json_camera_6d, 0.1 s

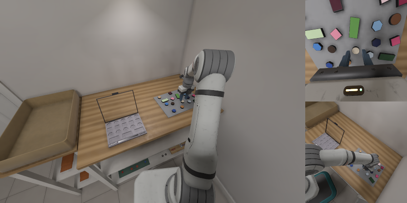R 240 -23 847, -1 72 69, 92 -27 29, 37. Base. Camera 1408, 0 -73 -69
{"arm": {"position": [0.240, -0.023, 0.847], "rotation": [-0.396, -0.638, 0.660, 0.918, -0.267, 0.293], "gripper": 0.037}, "base": [0.000, 0.000, 0.000]}

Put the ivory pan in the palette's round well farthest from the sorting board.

{"arm": {"position": [0.239, -0.019, 0.850], "rotation": [-0.396, -0.638, 0.661, 0.918, -0.268, 0.292], "gripper": 0.037}, "base": [0.000, 0.000, 0.000]}
